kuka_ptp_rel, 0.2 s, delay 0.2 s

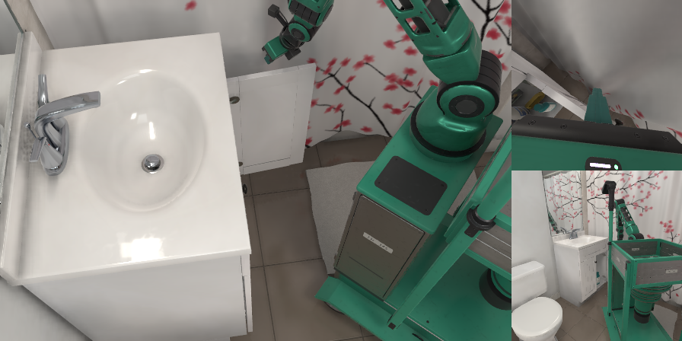R joints -19 37 -20 133 -1 -17 21, 810 -77 688, 48 -13 -87, -26 -97 0, 0. Camera 191 806 1821, 31 -41 -86, -80 -60 0

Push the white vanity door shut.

PTP_REL {A1 -0.01, A2 0.36, A3 0.12, A4 -0.24, A5 0.06, A6 0.11, A7 0.21}
